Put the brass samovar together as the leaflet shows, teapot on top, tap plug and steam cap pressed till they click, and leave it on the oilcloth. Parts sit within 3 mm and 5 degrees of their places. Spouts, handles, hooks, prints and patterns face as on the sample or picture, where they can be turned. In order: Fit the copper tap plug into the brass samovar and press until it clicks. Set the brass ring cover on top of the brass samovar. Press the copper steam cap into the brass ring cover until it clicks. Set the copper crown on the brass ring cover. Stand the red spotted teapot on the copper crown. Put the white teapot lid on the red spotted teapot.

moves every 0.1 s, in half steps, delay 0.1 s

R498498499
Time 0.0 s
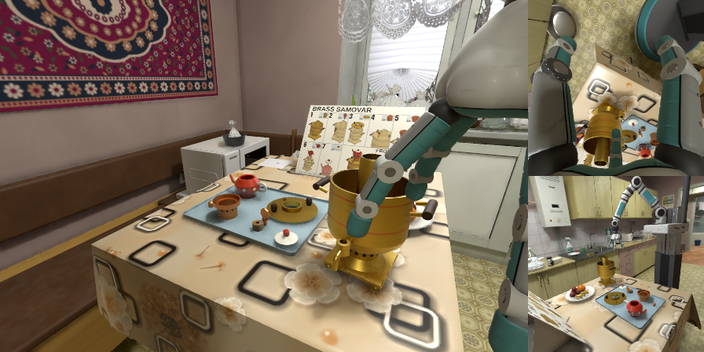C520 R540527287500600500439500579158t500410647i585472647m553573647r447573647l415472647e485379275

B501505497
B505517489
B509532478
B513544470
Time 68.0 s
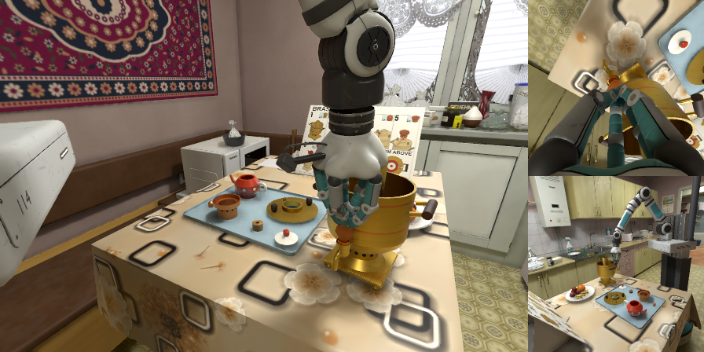C520 R533552341509599511564486575000t500494647i510497650m506508651r496505650l489496648e467410310

Rt500509495i484505491m489486491r509488492l514505492
Rt500510494i483505490m488485490r510487491l515505491
Rt500511494i481506489m487484489r511486491l516505491
Rt500512493i480506488m486483488r511485490l517506490
R494484499t500504496i488503492m491489492r507492494l510503493
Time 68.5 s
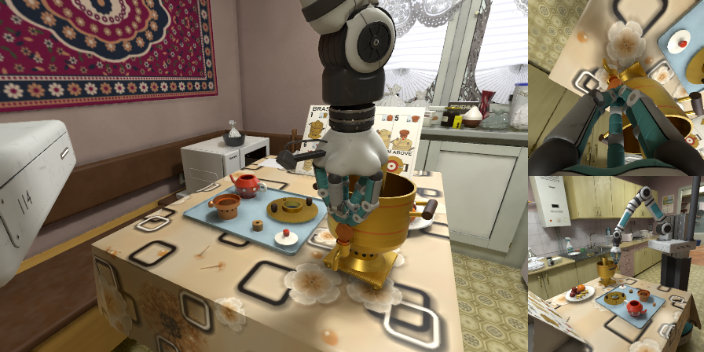C520 R532551340509599511564486575000t500494647i510497650m506508651r496504650l489496648e467410310

R486468497498502499500t500482502i511496499m505509499r493511501l489497499
R470456501t500463501i529490498m519527498r481527500l471490499
R449456509499502502500t500464501i533490498m521530497r476533497l473492499
R441460529498502503500t500476498i527491498m518524497r481527497l474492500
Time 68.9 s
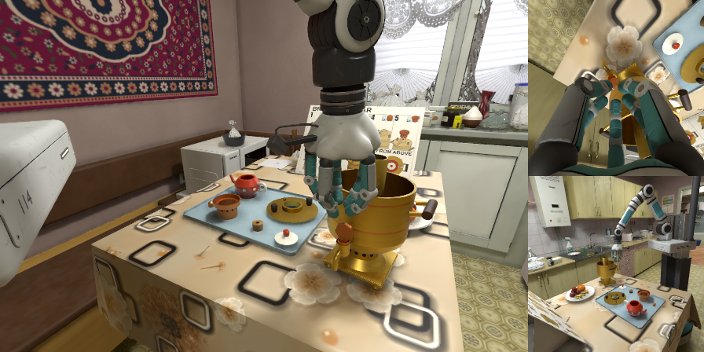C520 R526543341509599510565487575050t500463649i531490648m519526650r482524650l469490647e458405308

R441468552497504505500t500489498m509513497
R449478575495504504500r496507498
R458488591495504504500
R470498603498504503500
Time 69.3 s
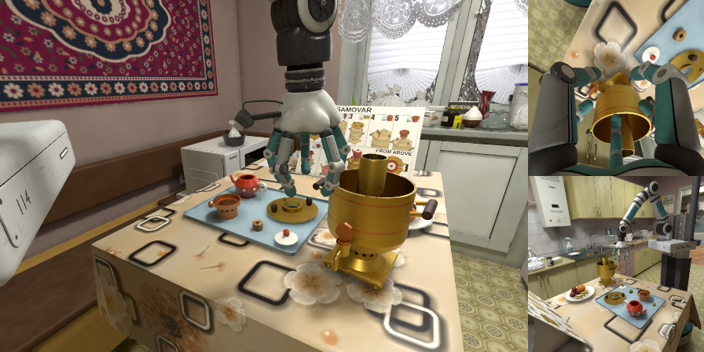C520 R515538357507600506568491573079t500452647i545485647m528538647r472538647l455485647e452403313

R478508605497504505500
R488516603497504505500
R495524600498504503500
R498530586499504502500
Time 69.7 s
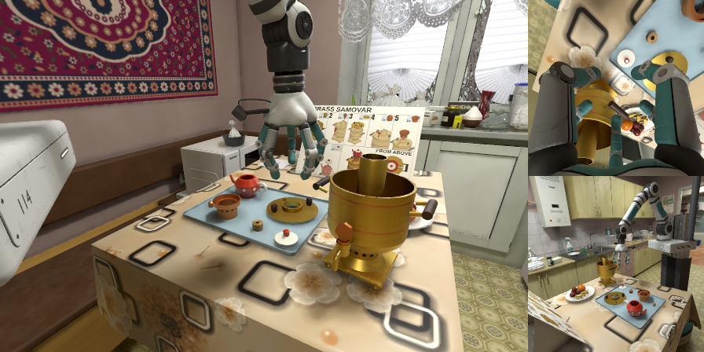C520 R512542379504600503570495571080t500452647i545485647m528539647r472539646l454485647e456410326

R500532571499504502500
R501528551
R502524533
R500514516502500501500
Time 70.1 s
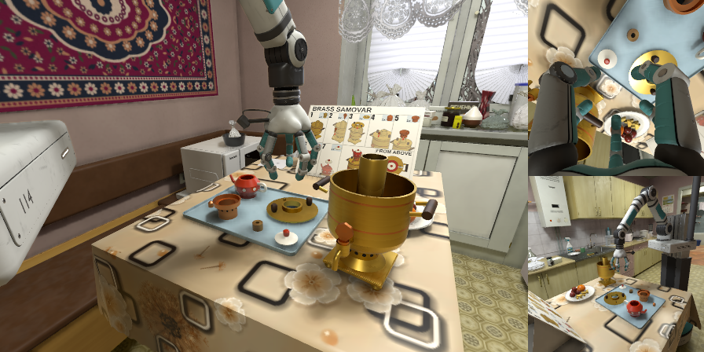C520 R513548392503600502572497570080t500452647i545485647m528539647r472539646l454485647e460417335

R500504504
hold
R499498497
Rt500501500i499501500m500499500l502500499
R495492488t500504500i496502500m498496500r502497500l505501499
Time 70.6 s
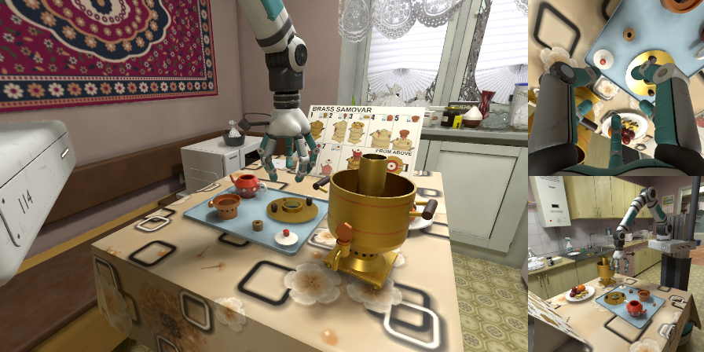C520 R513549393502600502572497570080t500452647i545485647m528539647r472539646l455485647e461417335

R489482475501498498500t500508500i493503500m496494500r504494500l508502500
R486472456505498496500t500510500i490503500m494492500r506491500l510503500
R483468436507496495500t500511500i489503500m493491500r507490500l511504500
R486472414511494492500t500511500i489503500m493490500r507491500l511504500
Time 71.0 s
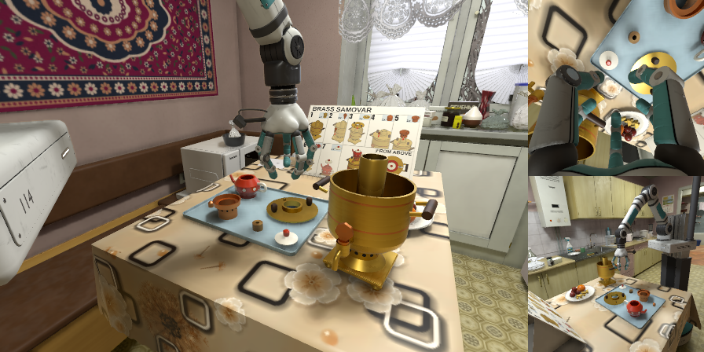C520 R510545384505600505570493571060t500463647i536488647m523531647r478531646l465488647e456411328

R493478398512492491500t500511500i489504500m493490500r507491500l511504500
R503486387512492491500t500505500i495502500m497496500r506492500l505502500
R513492386513490489500t500505500i495502500m497496500r503496500l505502500
R524498390513490489500t500502499i497501499m498498499r501499499l502501499
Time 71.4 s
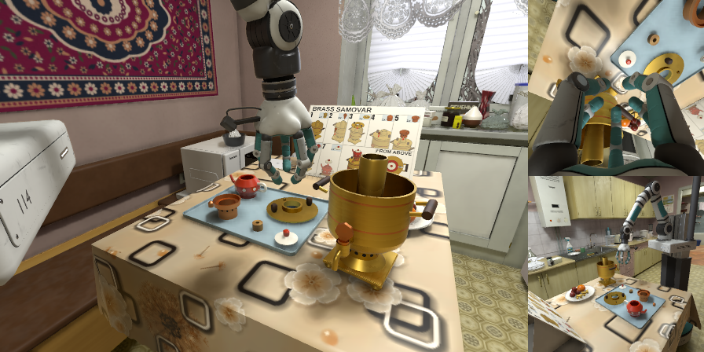C520 R511541362512598516565481574039t500473647i527491647m517523647r485522647l473492647e450403313

R534502398513492489500t500507497i490503496m493491496r504494496l510503496
R544506408510492490500t500501500i499500500m499499500r500499500l501500500
R559510418509492489500t500504499i494502498m496495498r504494498l506502498
R565516440509492489500t500508497i489503495m494491495r507490495l511503495
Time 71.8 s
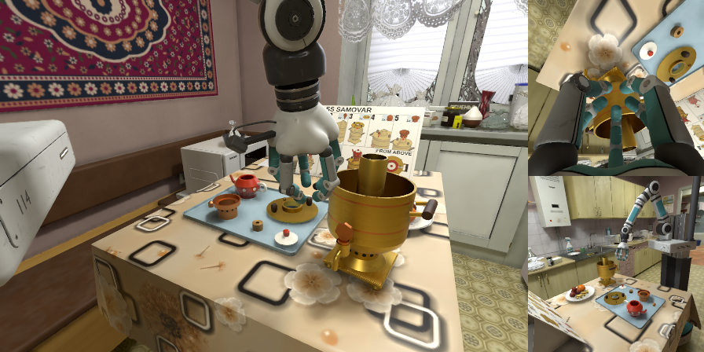C520 R521543342518595525559469575030t500477646i522493645m513518645r486519645l478493645e452402304

R562522466507494492500t500498501i502499501m501502501r499501501l498499501
R545528484505496496500
R524532495502498497500r495507504
R505526498
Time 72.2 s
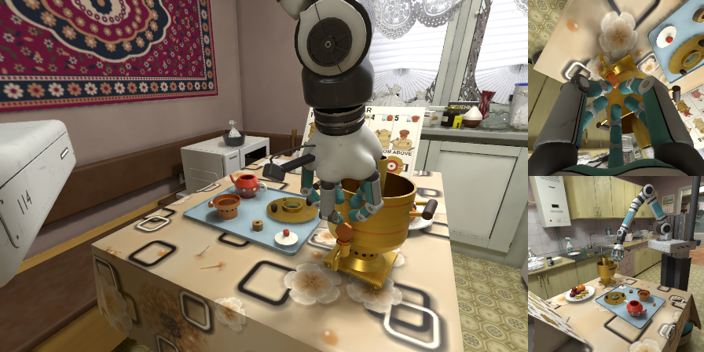C520 R531549338520593529555465575032t500476646i522492646m514519646r486519646l478493646e462406304

hold
hold
R498498499
hold
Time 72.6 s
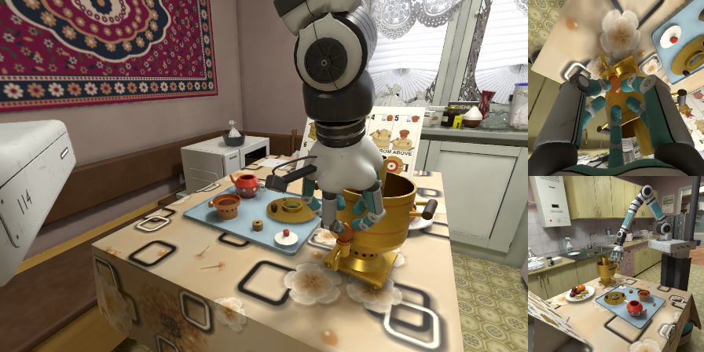C520 R531550338521593529555464576034t500475647i523492646m514520646r485520646l477492646e463407304

hold
hold
R497498501
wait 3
R500512500
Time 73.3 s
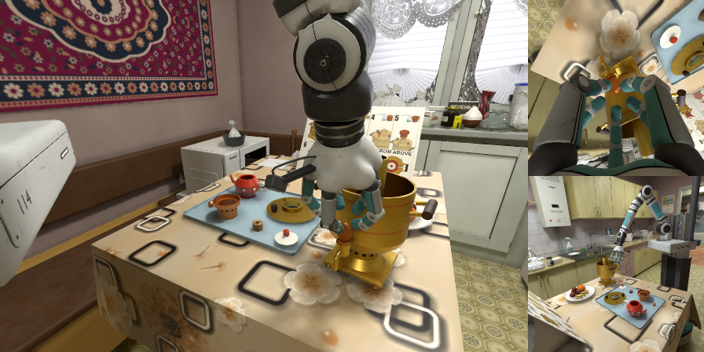C520 R531550338521593529555464576034t500475647i523492646m514520646r485520646l477492646e463407304

R503524502503498499500
R503532502
R503534502
R502530501
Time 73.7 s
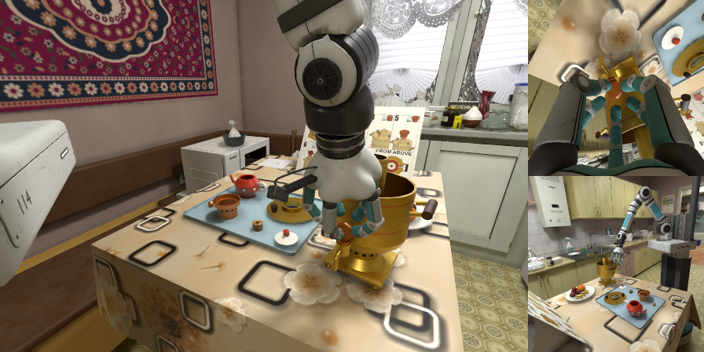C520 R531556339521593530554464576034t500475647i523492646m514520646r485520646l477492646e469411306

R502520501
R500508500
R498502499
hold
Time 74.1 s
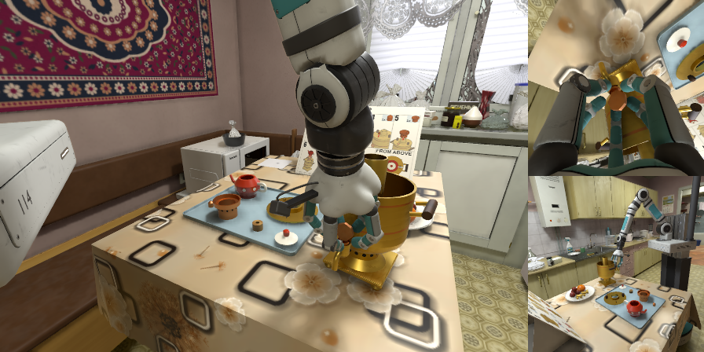C520 R532560339521593530554464576034t500475647i523492646m514520646r485520646l477492646e471412307

hold
Rt500511500m496494500r504494500
Rt500514497m493490496r507491496
Rt500516495m493490495r507490495
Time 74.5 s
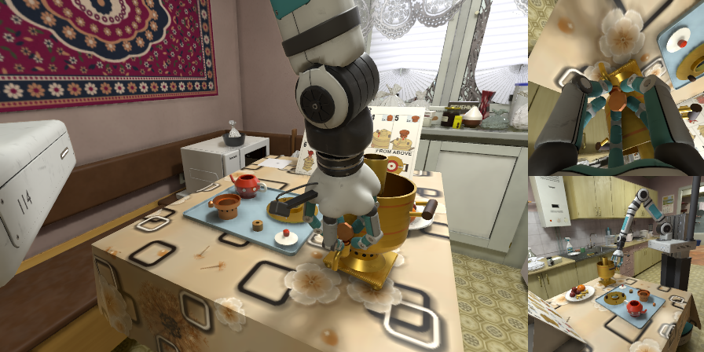C520 R532560339521593530554464576021t500483646i523492646m511516646r488516646l477492646e471412307

Rt500518492m493489494r507490494
Rt500517492m493490493r507490494
Rt500515494m493489493
Rt500514495m493488492r506490494
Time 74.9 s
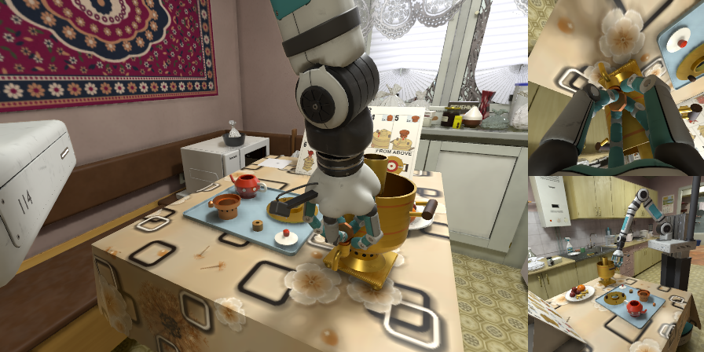C520 R532560339521593530554464576008t500494643i523492646m508513644r492513644l477492646e471412307

Rt500514494
Rt500517490
Rr506488493
hold
hold
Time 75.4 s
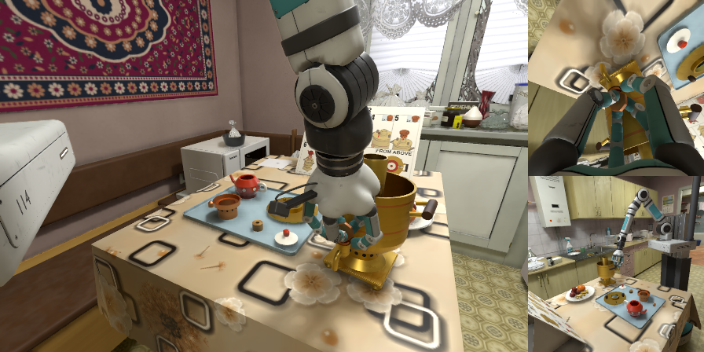C520 R531560339521593529554464576009t500496645i523492646m508514645r492514645l477492646e471412307

R501498503500506500500
R501498503500512500500
R501500503501514498500
R499500502501512498500
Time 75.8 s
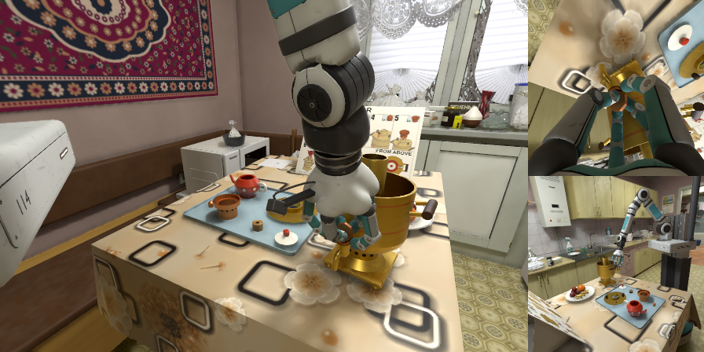C520 R531560339523593528559464572009t500496645i523492646m508514645r492515645l477492646e471412307

hold
hold
Rt500502497m503503499r497504500
Rt500491500m504506500r496505500
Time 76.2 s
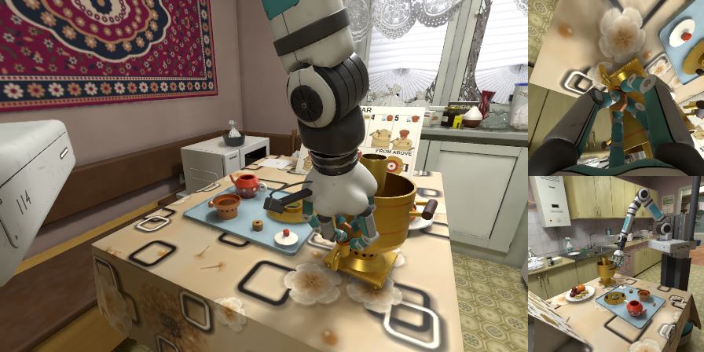C520 R531560339524593527561464571010t500496644i523492646m509515645r492516645l477492646e470412307

Rr496505500
Rt500491500m504505500r496505500
Rt500490499m500500501r499500501
Rt500487501m499497501r500497501
